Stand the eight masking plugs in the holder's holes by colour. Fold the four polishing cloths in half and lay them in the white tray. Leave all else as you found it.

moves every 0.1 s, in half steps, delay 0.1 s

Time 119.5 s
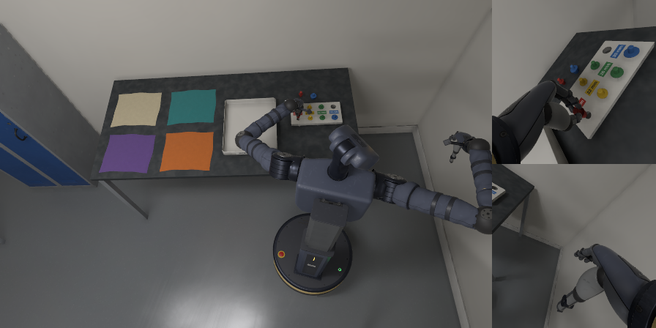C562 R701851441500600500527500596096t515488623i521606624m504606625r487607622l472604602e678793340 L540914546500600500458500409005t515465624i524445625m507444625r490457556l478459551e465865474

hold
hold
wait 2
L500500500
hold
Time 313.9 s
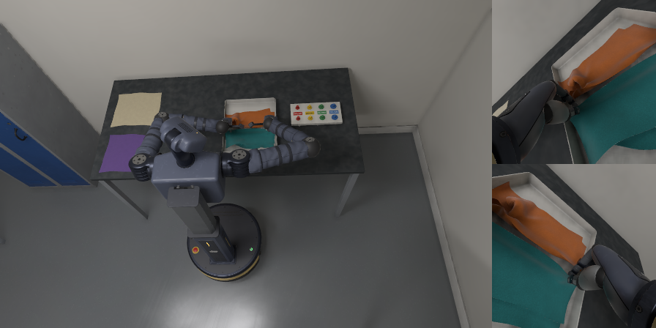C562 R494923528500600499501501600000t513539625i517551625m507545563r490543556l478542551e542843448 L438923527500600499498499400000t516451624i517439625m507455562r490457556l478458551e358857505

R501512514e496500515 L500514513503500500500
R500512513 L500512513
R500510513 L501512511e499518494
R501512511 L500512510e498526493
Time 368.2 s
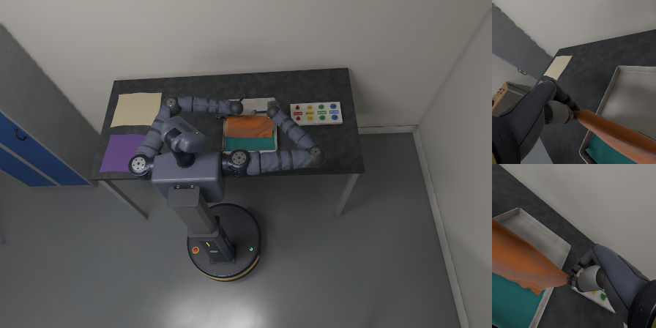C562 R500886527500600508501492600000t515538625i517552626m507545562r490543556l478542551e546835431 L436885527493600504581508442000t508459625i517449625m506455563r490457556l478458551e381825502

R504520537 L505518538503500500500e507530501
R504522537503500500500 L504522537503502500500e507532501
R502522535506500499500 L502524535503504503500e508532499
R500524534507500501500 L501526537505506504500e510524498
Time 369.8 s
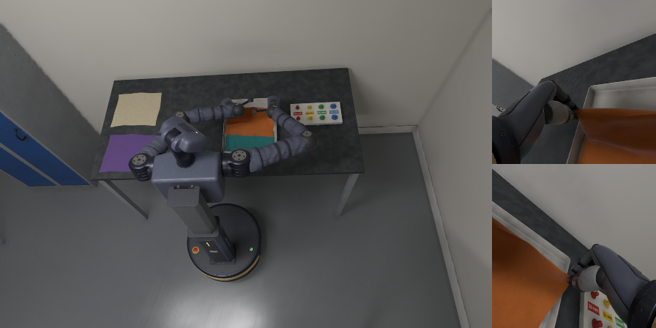C562 R501910557505596528502472596000t514538625i517552626m507545562r490543556l478542551e540844456 L437910558485596523553527419000t508459625i517450625m506455563r490457556l478458551e383853499

R498524524511502493500 L500524526511522506500e484534497
R498518519508500496500 L498520519507518504500e484526500
R498512512507500498500 L498514512506512502500e487514500
R501504506 L499506504504506501500e490508500
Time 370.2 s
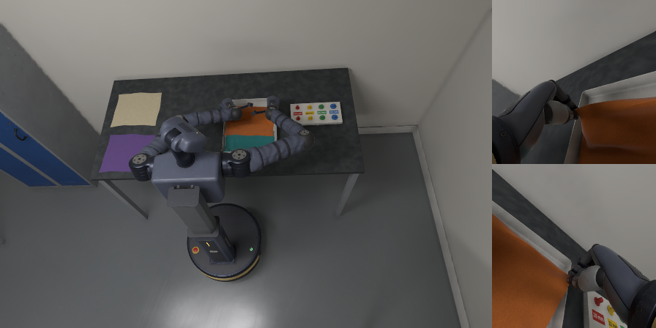C562 R501915562509594534501466594000t514538625i517552626m507545562r490543556l478542551e538847459 L436914563485594530540534415000t508459625i517450625m506455563r490457556l478458551e380859499

L500502500
R500498500
hold
hold
hold
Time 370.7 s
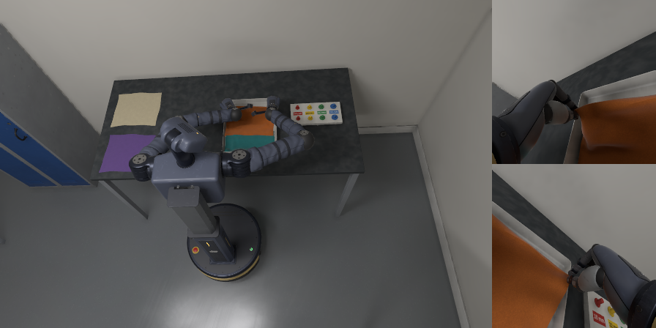C562 R501914562509594534501466594000t514539625i517552626m507545562r490543556l478542551e538848459 L437914563485594531540534415000t508459625i517450625m506455563r490457556l478458551e379859499

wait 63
R500504497 L498504499
R498510496 L499510494e498514496
R498516490 L499518492e496522492
R497520487 L500520487e495524491
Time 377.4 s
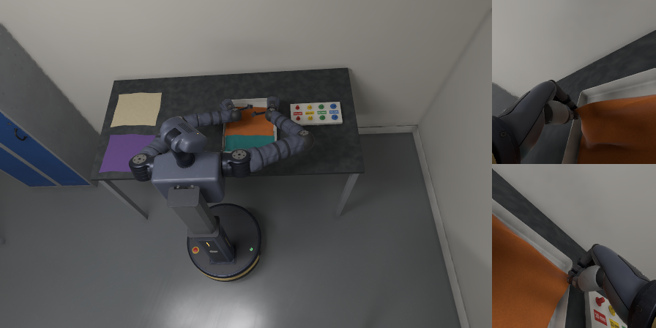C562 R501917560509594534501466594000t514539625i517552626m507545562r490543556l478542551e538848459 L436917561485594531540534415000t508459625i517450625m506455563r490457556l478458551e379862498

R499520486 L498522483e495528491
R498520483 L499522479e495532488
R499520479 L498520477e493528489
R498518477 L498520477e493528489
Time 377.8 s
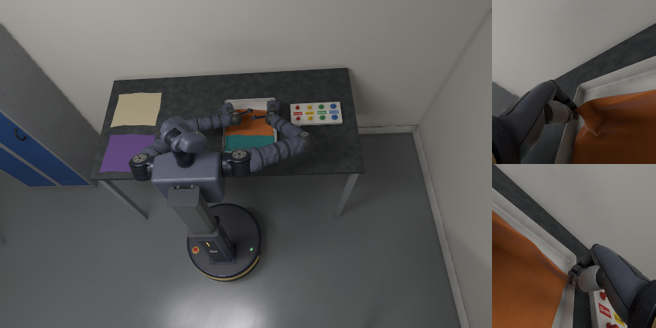C562 R501921557509594534501466594000t514539625i517552626m507545562r490543556l478542551e538850457 L436921557485594531540534415000t508459625i517450625m506455563r490457556l478458551e378868496

R498518477 L496522476e492530488
R498518477 L498522475e493526489
R498518480 L498518480
R498516483 L499512489
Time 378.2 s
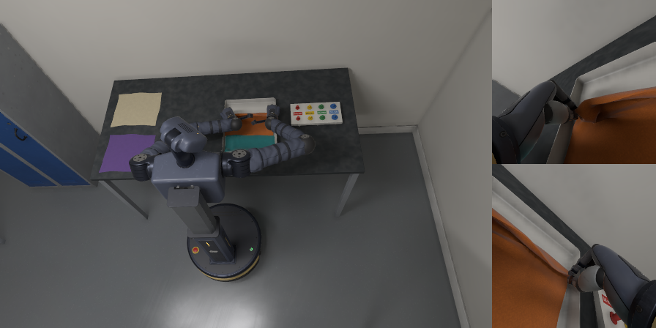C562 R500925552509594534501466594000t514539625i517552626m507545562r490543556l478542551e539851455 L436926552485594531540534415000t508459625i517450625m506455563r490457556l478458551e377873494

R499510492 L499506502500502500500
R499506502 L499504514
R499502517 L500504526500504500500
R500502526 L500502531
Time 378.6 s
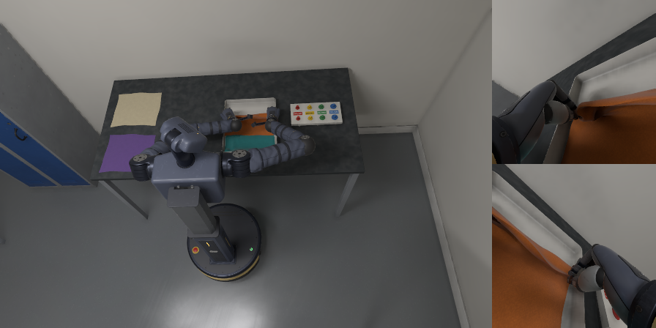C562 R500927553509594534501466594000t514539625i517552626m507545562r490543556l478542551e538852456 L436927555485594531538534414000t508459625i517450625m506455563r490457556l478458551e377873494

R500502528 L499500533500504500500
R500500528 L499500530501504498500
R500498528 L498500527501504498500
R501500524 L498498524500504500500
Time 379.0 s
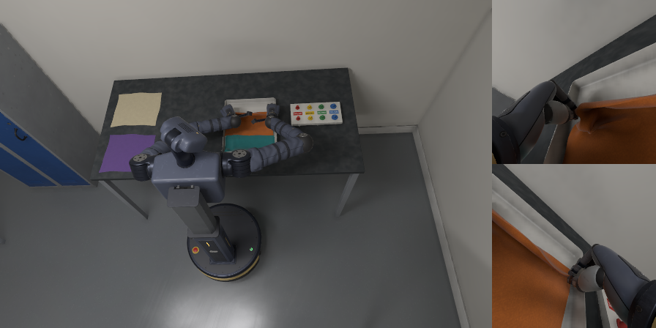C562 R500927560509594534501466594000t514539625i517552626m507545562r490543556l478542551e536853460 L436927562487594532536534413000t508459625i517450625m506455563r490457556l478458551e378872494

R499500523 L500498526500506500500
R501498524 L500500526500506500500
R500498526 L500500526500504500500
R498500524e490498518 L500500526501504498500
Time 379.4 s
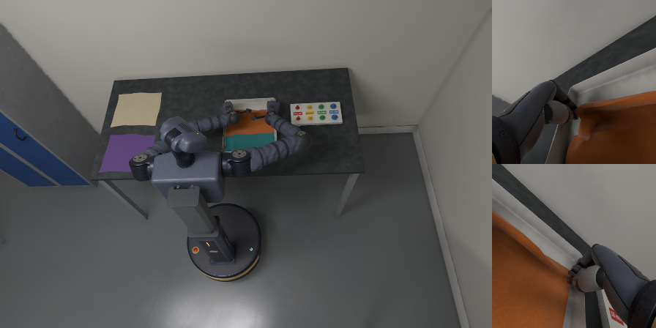C562 R500927565509594534501466594000t514539625i517552626m507545562r490543556l478542551e534854463 L436927568488594532532534412000t508459625i517450625m506455563r490457556l478458551e379871494

R500500518e492496516 L499498520501504498500
R501500511 L499498514
R499500504 L501500506500502500500
hold
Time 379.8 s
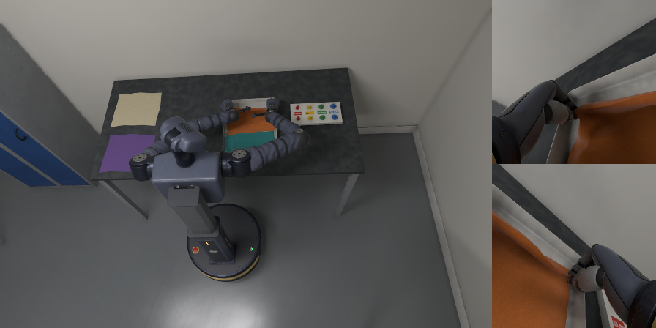C562 R500927567509594534501466594000t514539625i517552626m507545562r490543556l478542551e533854466 L436927571489594532531534411000t508459625i517450625m506455563r490457556l478458551e380870494

hold
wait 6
Rt503520492i503479491m500500501 Lt509476492i504519491m500500501
R500498500t502509496i501492496m500499505r500500503l501499503 Lt508490497i501506497m500502503r500502503l501501503
Rt501494499i498510500m500498508r500498507l501498507 Lt507508500i499489500m500500506r500502507l501503505
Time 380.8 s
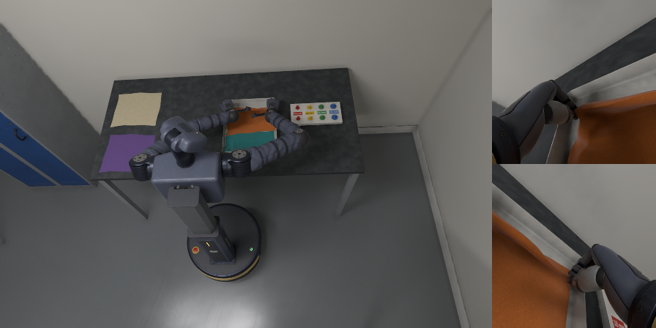C562 R500927567509594534501466594000t514539624i517553626m507544565r490543558l478541552e533854466 L436927571489594532531534411000t508459625i517449625m506456564r490458558l478459552e380870494

Rt502488500i498517500m500500506r500498506l501498505 Lt507512500i498483500m500501507r500502506l501502507
R500500500t501485500i498515499m500500506 Lt508516499i498481500
Rt500491501i499508500m500500502r500500502l500500502 Lt503511499i499488500m500500503r500500502l500500503
Rt500497500m500500502r500500502l500500502 Lt501505499i500497500m500500502r500500502l500500502
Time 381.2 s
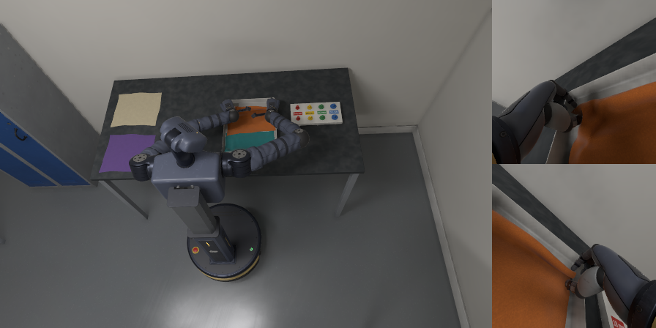C562 R500927567509594534501466594015t515526624i515568625m507544572r490541563l479540557e533854466 L436927571489594532531534411015t516474624i515431625m506456571r490459563l479461558e380870494

Rm500500502r500500502 Lt500501500m500500502r500500502
Ri500499500r500500502l500500501 Lt499499500m500500502r500500502
Rl500500501 Lm500500502
Rr500499501 Lm500500502r500501501
Rr500499501
hold
R500498500 L499496502
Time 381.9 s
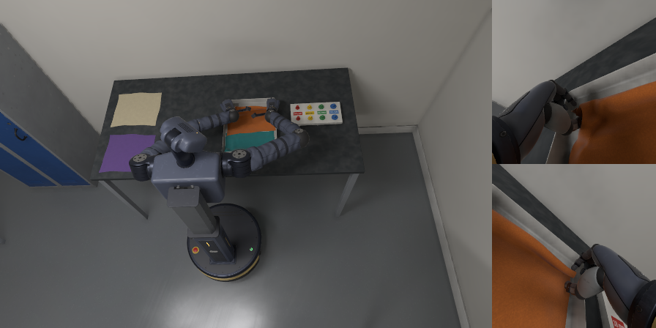C562 R500927567509594534501466594015t515526624i515568626m507544574r490540566l478540559e533854466 L436927571489594532531534411014t515474624i515432625m506457574r490460566l479461560e380870494

R500492500 L499492502498502499500
R500488500497500500500 L498486499
R498484499494500501500 L498480496496502499500
R497480500496500502500 L498478496493504499500
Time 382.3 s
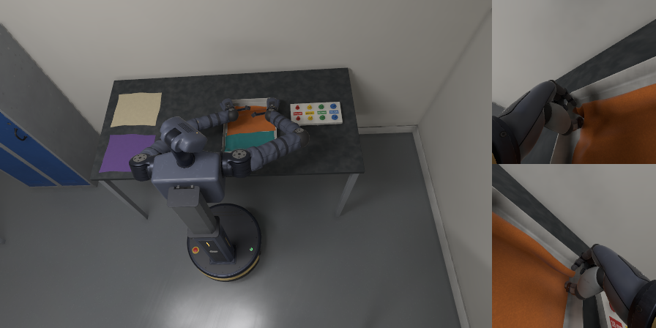C562 R500924567509594532501468595015t515526624i515568626m507544574r490540566l478540559e533852466 L436923570490595530530532410014t515474624i515432625m506457574r490460566l479461560e378869496

R497480497496500502500 L498480496494504498500
R497482497493500502500 L501480496491508498500e483486514
R497484497489498504500 L501482493487512497500e473484517
R495482496486498504500 L499484489484516497500
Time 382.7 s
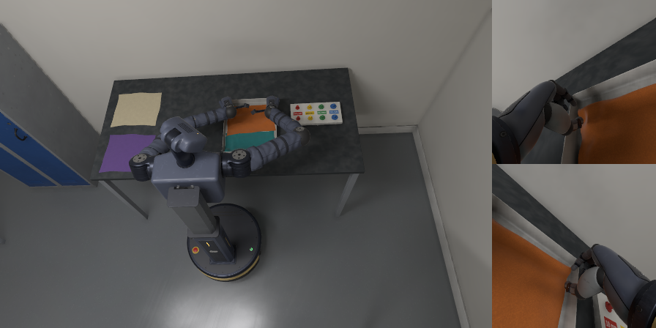C562 R500921566507596527501473596015t515526624i515568626m507544574r490540566l478540559e534849466 L436920569493597525525526407014t515474624i515432625m506457574r490460566l479461560e373866499

R492482491483500504500 L500486484483518499500
R490484484481500505500 L502486478483518499500
R489484478481498505500 L503486474483518496500
R488484474481498505500 L503486471483520496500
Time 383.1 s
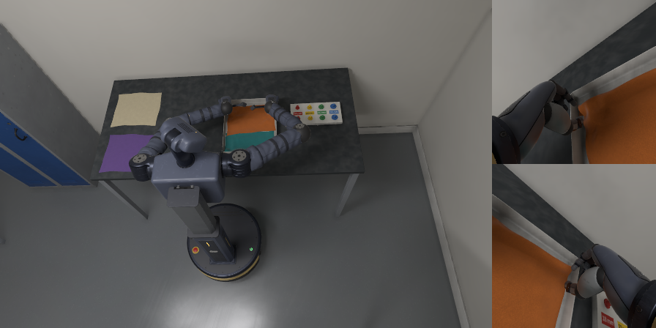C562 R497917562503599512501488599015t515526624i515568626m507544574r490540566l478540559e534843467 L436917563498599511510511401014t515474624i515432625m506457574r490460566l479461560e366865501

R489486470481500505500e503476500 L504488470483518499500e474488507
R487488471483500504500 L504492470484516497500e481482510
R489492478487500503500 L505494475488512498500e485482509
R493496486492500501500 L503498484493508499500e491488505
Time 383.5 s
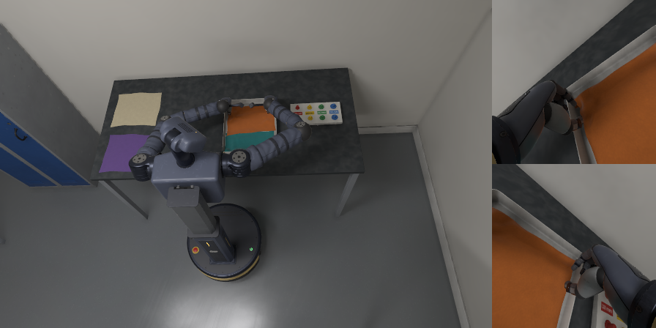C562 R495915556500600501502499600015t515526624i515568626m507544574r490540566l478540559e535840467 L437915557500600502499502400014t515474624i515432625m506457574r490460566l479461560e361862503

L502498494496504499500
R498500499
hold
L498500499
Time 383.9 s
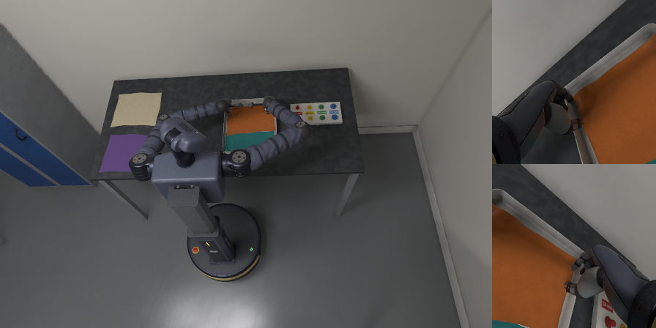C562 R495915556500600500502500600015t515526624i515568626m507544574r490540566l478540559e535839467 L437915557500600500498500400014t515474624i515432625m506457574r490460566l479461560e361861503

hold
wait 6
R500506510t500493500i500507500 L502508507500498500500t500508500i499492500
R501514524500498500500t500485500i500515500 L504516514t500517500i499484500
R502520535502496501500t500481500i500519500 L506526521503496500500t500519500i500482500
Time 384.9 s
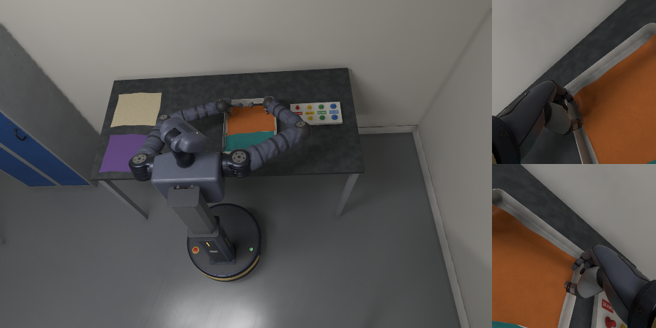C562 R495916558500600500501500600024t515520624i515574626m507544574r490540566l478540559e533840469 L438917558500600500499500400025t515481624i515425625m506457574r490460566l479461560e362862503

R503524541503496500500 L507530524
R502524535503496500500t500493500 L508528519503496500500
R501524527503496500500 L504526514503494500500
R502522517503496500500 L502524507
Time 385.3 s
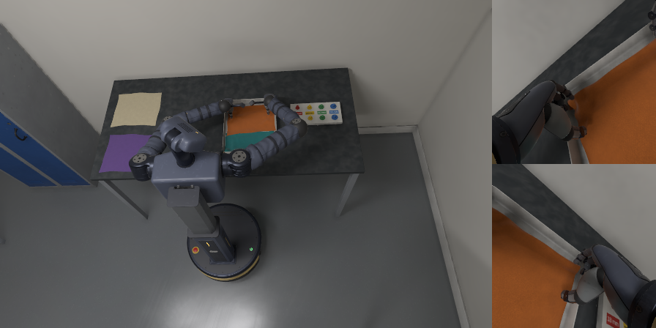C562 R495922566500600502498498600044t515506624i515587626m507544574r490540566l478540559e529843474 L439923562500600502503502400044t515494624i515413625m506457574r490460566l479461560e367864501

R501520508 L500520503
R499520504 L500518500
R500520503 L500516500
R500518500 L500514500
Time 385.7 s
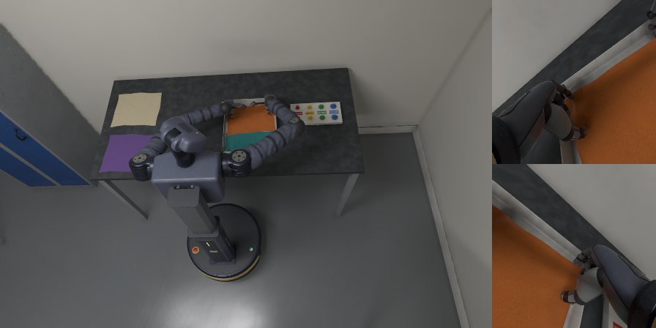C562 R495926567500600502497498600045t515506624i515588626m507544574r490540566l478540559e528845476 L439927563500600502503502400044t515494624i515413625m506457574r490460566l479461560e369866500

R498514499 L498510499
R498510499 L498508499
R500508500 L500508500
R500506500500498500500
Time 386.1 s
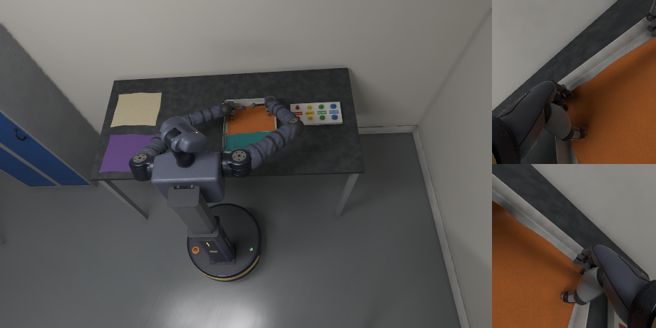C562 R495929567500600503497497600045t515506624i515588626m507544574r490540566l478540559e527847476 L439930563500600502503502400044t515494624i515413625m506457574r490460566l479461560e369867499

R500504500 L500502500
hold
hold
hold
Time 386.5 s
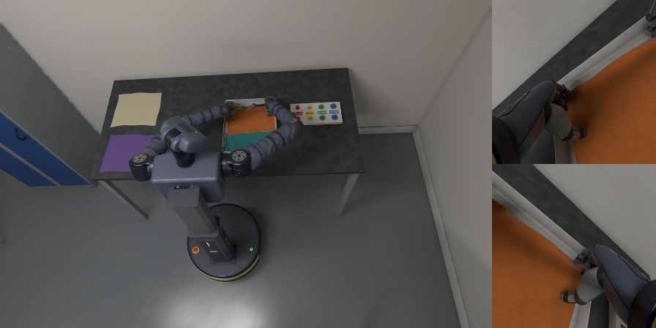C562 R495930567500600502496498600044t515506624i515588626m507544574r490540566l478540559e527847476 L439930563500600502503502400044t515494624i515413625m506457574r490460566l479461560e370867499

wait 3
Lt501500500
R500500500503500500500 L500500500504500501500t501500501
R500498497508500499500 L500500497507500501500
R501496496516500500500 L501498496513500500500
R499496494522500502500 L501498496517500501500
